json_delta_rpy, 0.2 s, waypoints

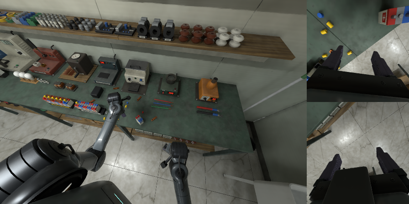R 321 -24 1067, 0 0 -100, 0 -100 0, 94. L 345 458 1027, 0 0 -100, -46 -89 0, 74. Base. Camera 214 41 1793, 40 31 -86, 60 -80 0

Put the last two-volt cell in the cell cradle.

{"right": {"position": {"x": -0.1, "y": 0.0, "z": 0.0}}, "left": {"position": {"x": 19.3, "y": -46.9, "z": 0.0}, "rotation": {"roll": 0.0, "pitch": 0.0, "yaw": 7.0}}, "base": {"forward": -0.1, "left": 0.0, "turn_left": 0.0}}
